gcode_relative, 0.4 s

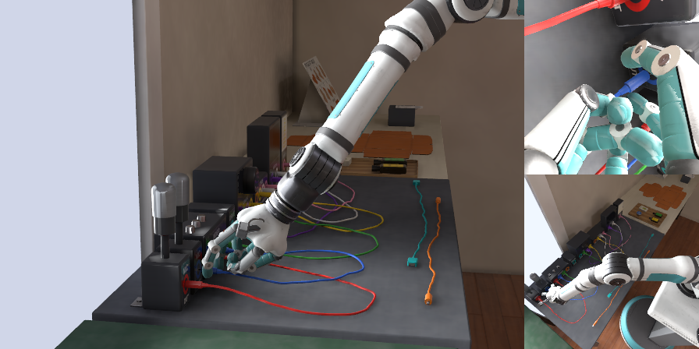R 730 381 33, 62 0 -78, 25 -95 19, 23, tips 0 15 124, 35 -20 149, 12 22 146, 15 -12 102, 22 8 79. Base. Camera 407 1730 519, 18 -96 -21, -98 -19 0

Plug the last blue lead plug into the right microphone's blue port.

G91 G1 X-0.1 Y-0.5 Z0.0 A-0.1 B0.2 C0.1 S27.0
M100 (thumb) 0.0 0.1 -1.1
M100 (index) -3.2 9.5 0.6
M100 (middle) -3.9 -9.3 0.3
